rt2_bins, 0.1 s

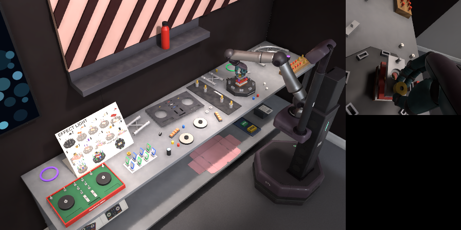R 542 94 143, 1 0 -100, -43 -90 0, 18, tips 16 31 124, 23 63 125, 6 63 124, -10 43 56, -22 41 51. Base. Camera -722 1803 1588, 57 -48 -67, -64 -77 -1

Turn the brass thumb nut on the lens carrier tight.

0 128 128 128 128 128 128 248 127 121 131 129 131 129 128 131 129 128 128 128 128 128 128 128 128 128
